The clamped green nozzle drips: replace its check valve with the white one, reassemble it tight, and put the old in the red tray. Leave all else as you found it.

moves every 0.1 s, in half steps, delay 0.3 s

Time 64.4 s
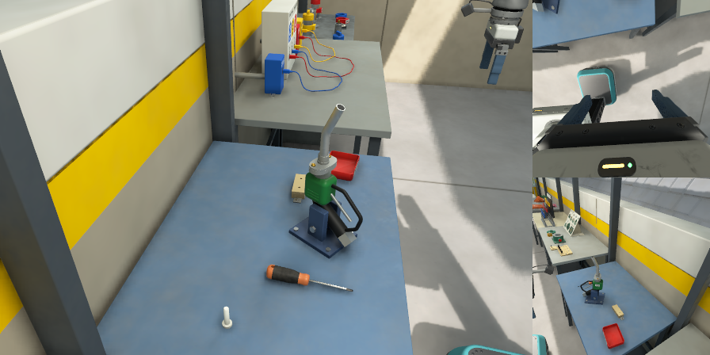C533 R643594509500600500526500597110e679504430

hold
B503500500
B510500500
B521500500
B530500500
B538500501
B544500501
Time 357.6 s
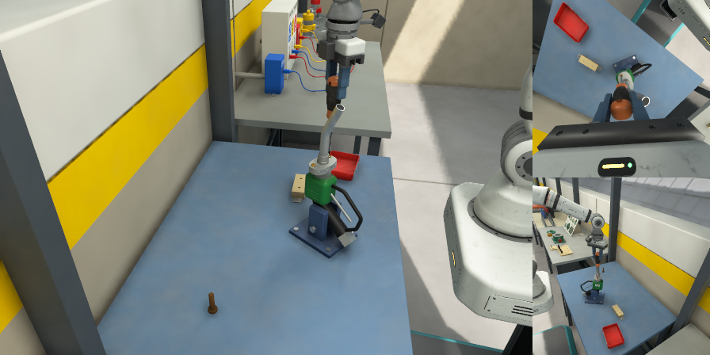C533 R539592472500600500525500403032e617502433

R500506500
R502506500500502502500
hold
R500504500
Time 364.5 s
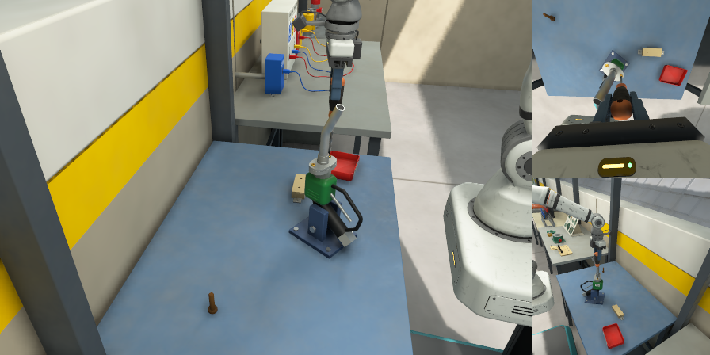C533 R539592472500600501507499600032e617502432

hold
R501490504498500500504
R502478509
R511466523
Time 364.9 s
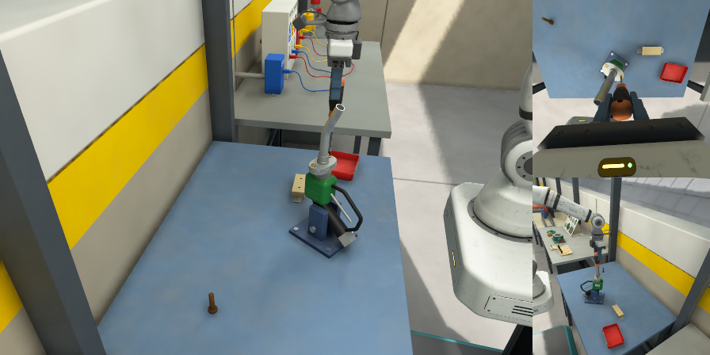C533 R539592472500600501511499599032e617502432

R519460525501500496500
R532448493500502490500
R543438455498504483500
R552432428497504479500
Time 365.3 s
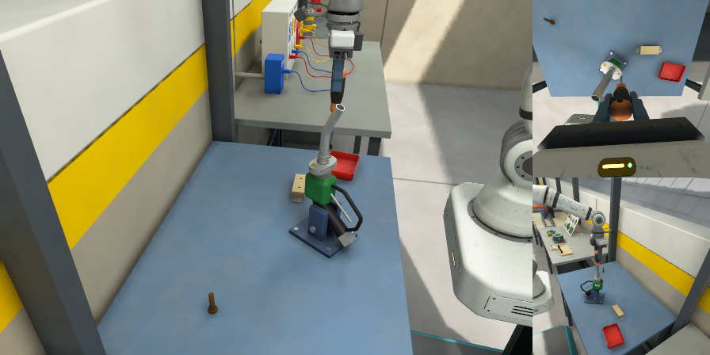C533 R541586476501600500511500599032e619502432

R552438418497504477500
R540464409496506472500
R527494404495506470500
R500536412495506470500
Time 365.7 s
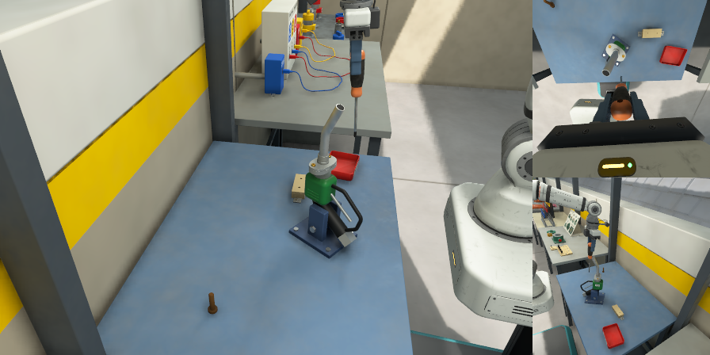C533 R550573463515599498513500599032e626501428

R479568431494506474500
R464588444495504478500
R459594456496504483500
R457596463495504485500
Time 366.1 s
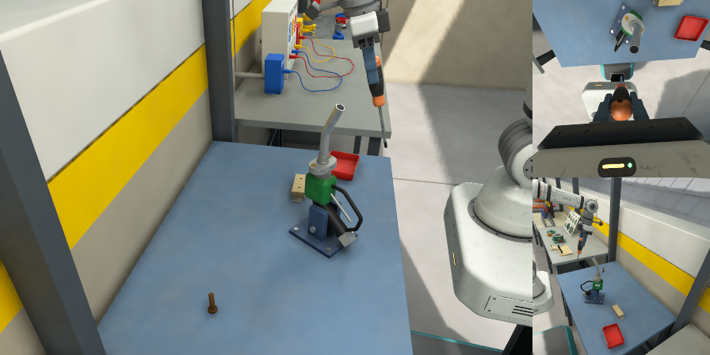C533 R552578446534594495517499598032e620502428

R459596466495504486500
R460596462497502487500
R460596462497502485500
R459596464497504485500
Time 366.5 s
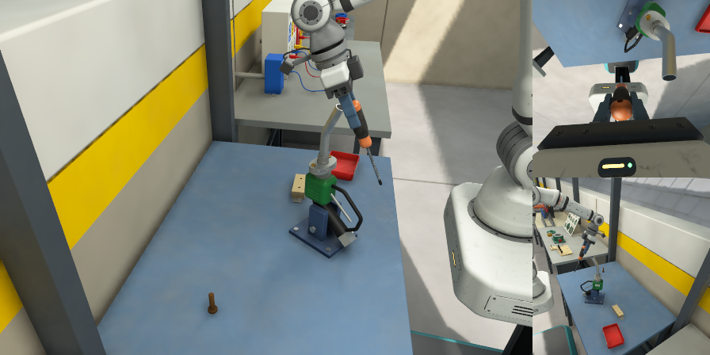C533 R543598438545589491520500598032e600506430

R461594466497504487500
R461594464497504487500
R463596465495502486500
R463598467495502486500
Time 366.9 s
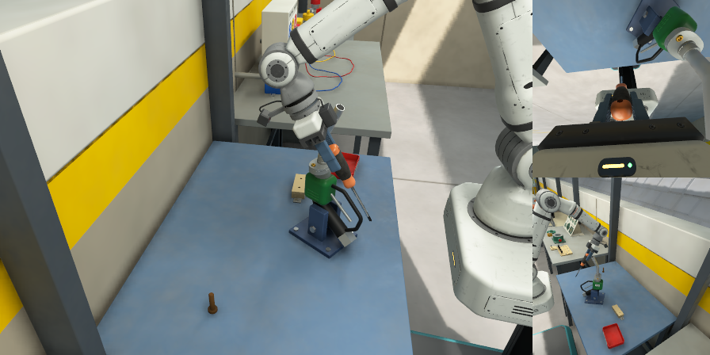C533 R535618430554583488522499598032e579516430

R465594467497504487500
R471586473498504489500
R476582478498502491500
R486574489
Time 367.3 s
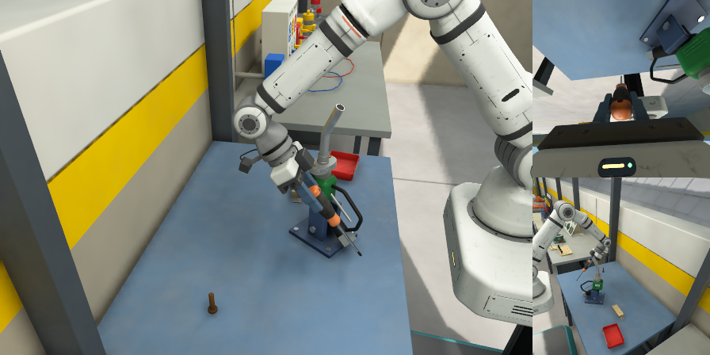C533 R527638423562577485524500597032e560531429

R493568496
R487560503
R476556507
R465556508
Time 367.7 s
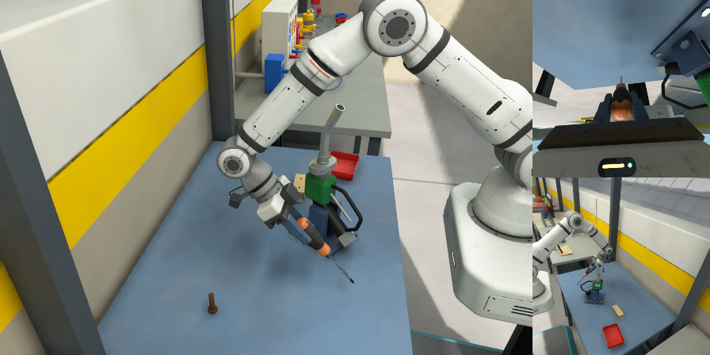C533 R524654420565574484525500597032e549543428

R463558510
R467558509
R472560508
R476564507
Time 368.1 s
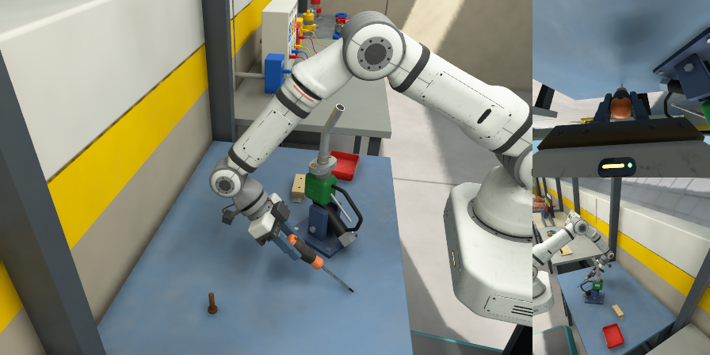C533 R517666422565574483525500597032e542555429

R480564506
R487556503
R491544502
R496524501
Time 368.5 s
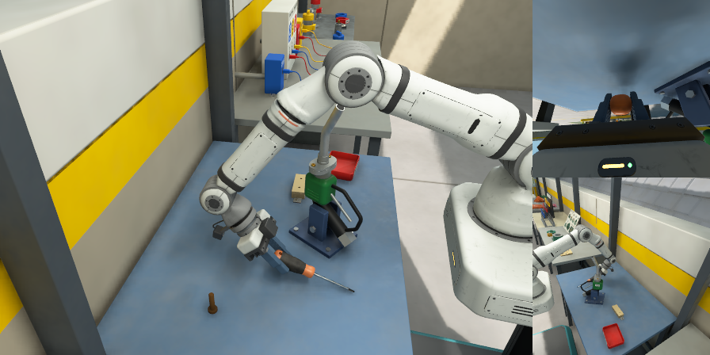C533 R512679423565574483525500597032e537567430

hold
R500500500
hold
R500502500500500500516
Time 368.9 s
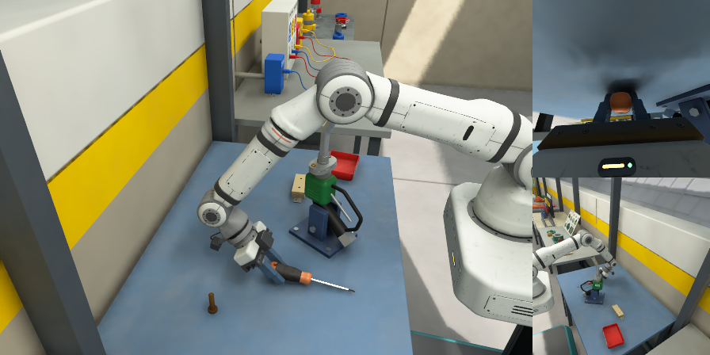C533 R511685424565574483525500597032e535572431

hold
hold
hold
hold
hold
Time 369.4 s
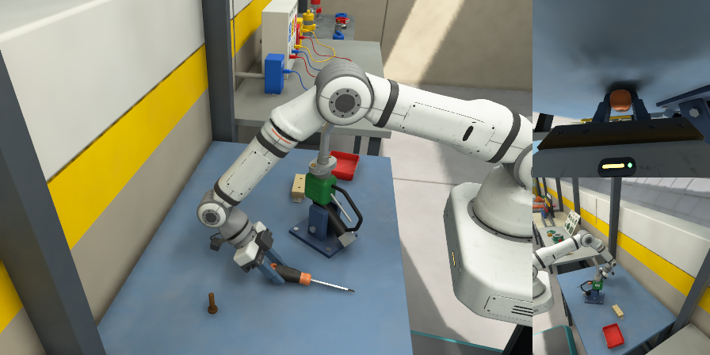C533 R511686424566574483525500597043e535573431

hold
hold
R496474501
R485450501500500502500
R467430490503500513500
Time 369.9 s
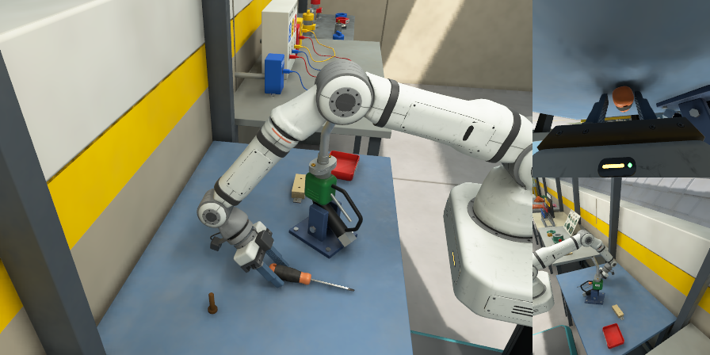C533 R511685424565574483525500597048e535573431

R449428474507500524495
R430434457510500537500
R420446448510500543491
R415452443511500548500
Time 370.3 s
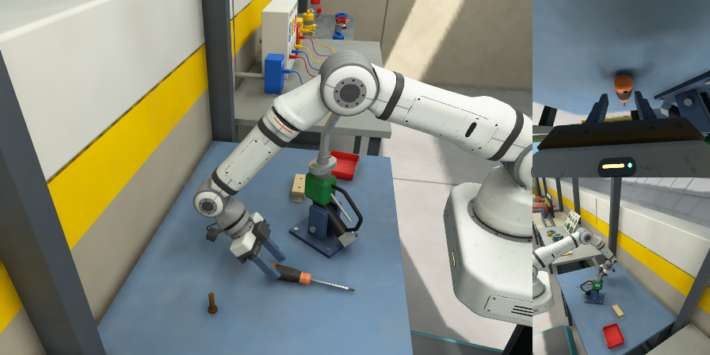C533 R506675422561578484525500597048e538563428

R413454441511500548488
R413458441511500548500
R416468446511500548500
R432502455509500539500
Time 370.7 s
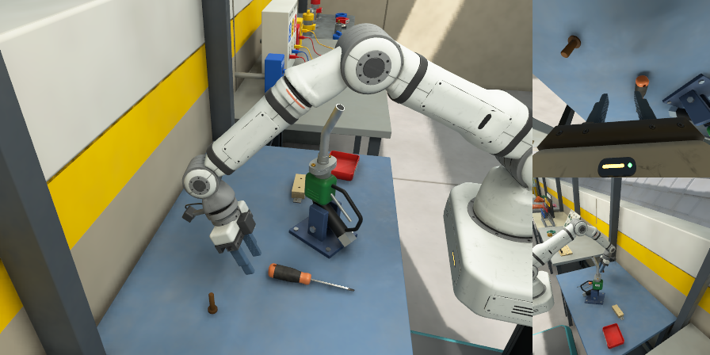C533 R489664412534594492525500597037e544551420

R454536469506500528500
R475554486
R491546496501500504500
R500524500
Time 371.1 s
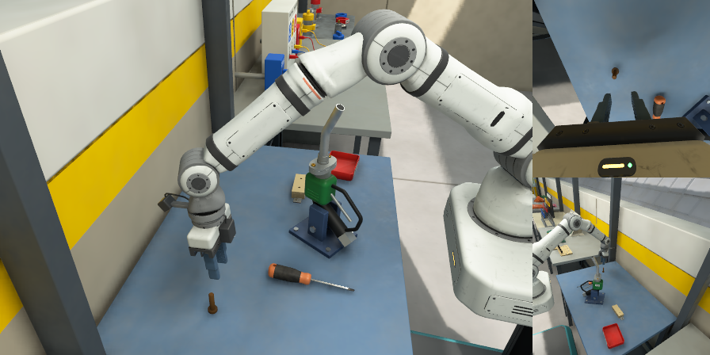C533 R474661401505600499525500597036e546549413

R502508500
R500500500500500502500
hold
hold
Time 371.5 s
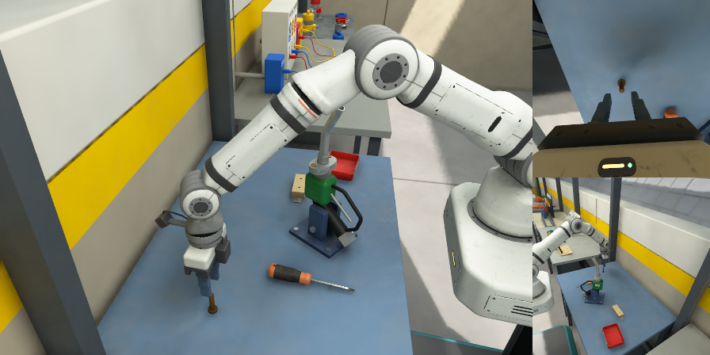C533 R472669400501600500525500597036e544553412

hold
hold
R501518502500500500494
R501534502
R500540502500500498494
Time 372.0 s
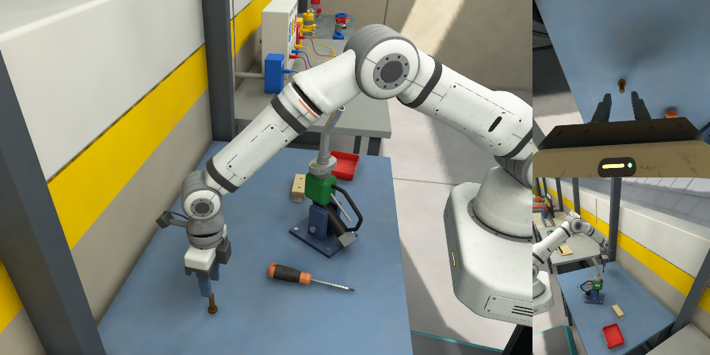C533 R472669400500600500525500597036e544553412

R498532501
R500518502
R500506500
hold
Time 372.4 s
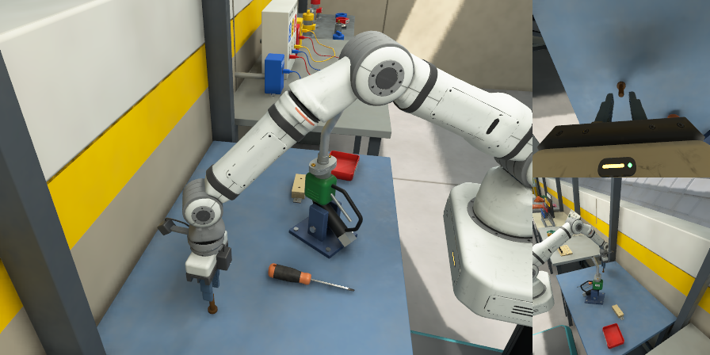C533 R472675400501600500525500597027e542557412

R502500500500500500493
hold
R500498500500500502493
hold
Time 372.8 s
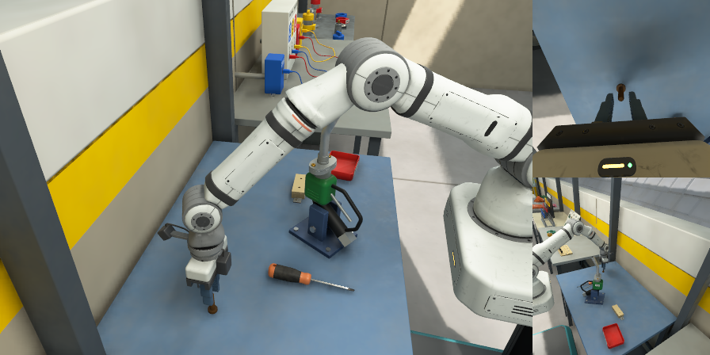C533 R472676401501600500525500597023e541558412

R500500500500500500495
R500500500
hold
R500500500500500500497
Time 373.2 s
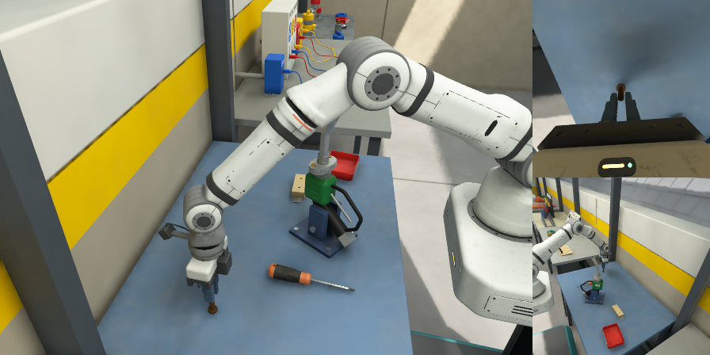C533 R472676401500600500525500597011e542557412

R500500500500500500497
R500500500500500500497
R500500500500500500497
R500500500500500500497
R502500500500500500497
R502496500500500500497
R501474502500500500497
R500450508500500500497
R504436538500500500497
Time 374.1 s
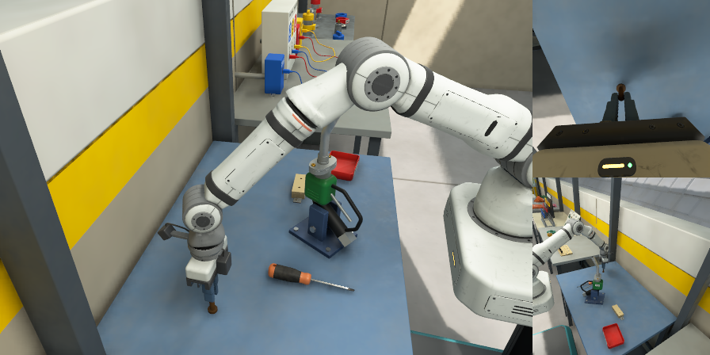C533 R472676401501600500525500597010e542557412

R506442571500500500497
R508462598500500500497
R508482609500500500497
R508494615500500500497
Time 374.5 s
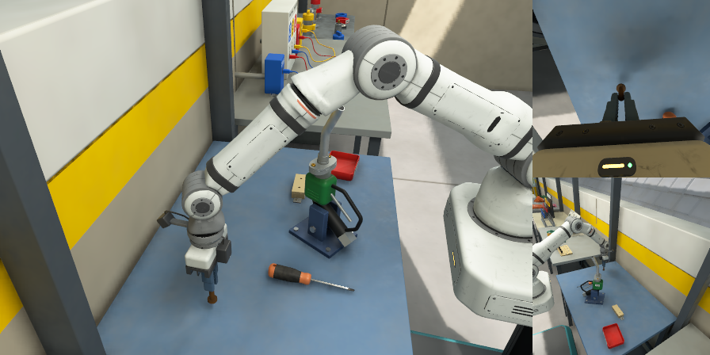C533 R472667406501600500525500597010e545550417

R510496615502500500497
R510496615502500500497
R508496615500500500497
R508496615500500500497
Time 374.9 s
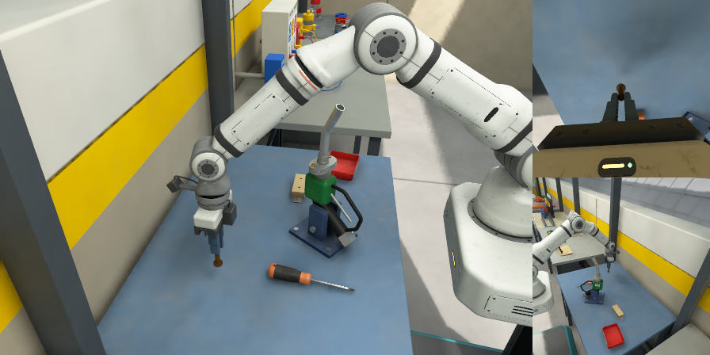C533 R474663428500600499525500597010e547546429

R510494615
R513494614502500499497
R514494614502500499497
R523496612500500500497
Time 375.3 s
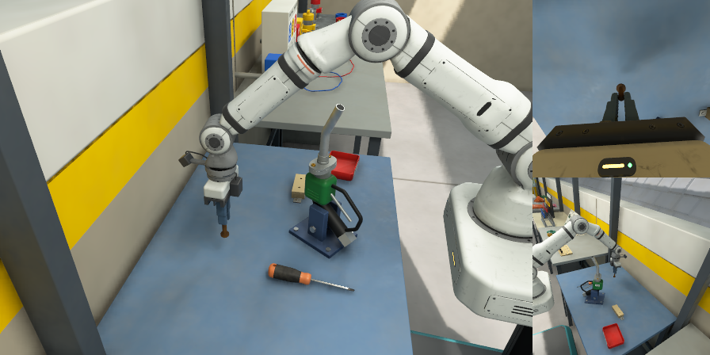C533 R476662452500600499525500597010e549546442

R529494612500500500497
R541494608
R548494604
R557494598502500500497
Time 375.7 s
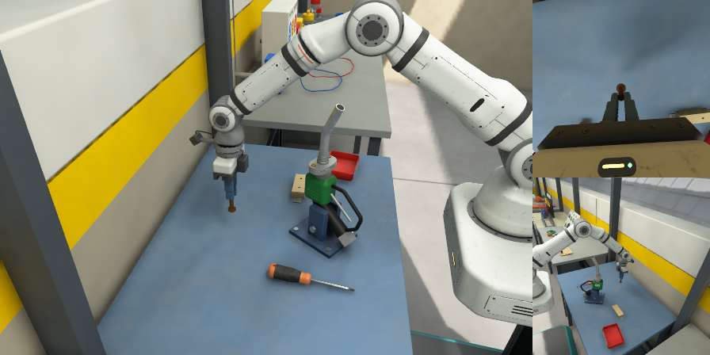C533 R480661476500600500525500597010e551547454

R567494594502500500497
R577494586500500500497
R582494581500502500497
R590494572
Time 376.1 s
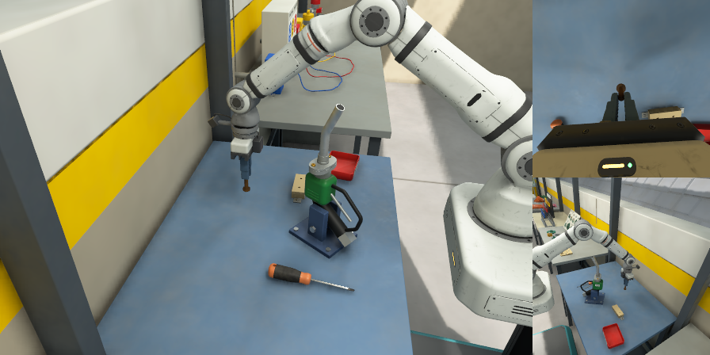C533 R490660497500600500525500597010e558545465

R593494567500500500497
R597494562500500498497
R599496560
R599496558500500498497
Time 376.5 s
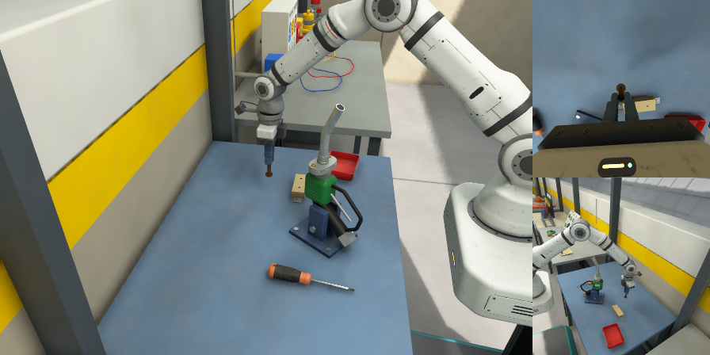C533 R508659513500600500525500597010e568540473

R599494558500500500497
R600494556
R600494556
R599496558
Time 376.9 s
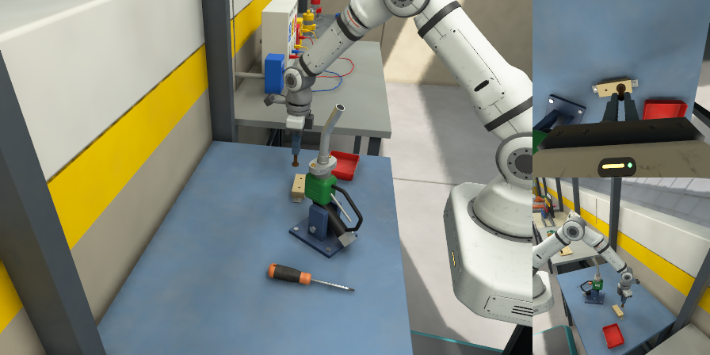C533 R528658525500600500525500597010e578535479

R599496558502500499497
R594504555
R583514548500500500497
R552528531500500500497
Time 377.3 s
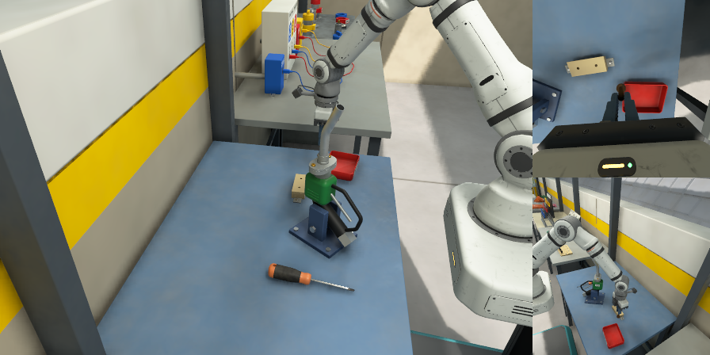C533 R549657537500600500525500597010e589532485

R524534514
R503524503500500498497
R500510500500500498497
hold
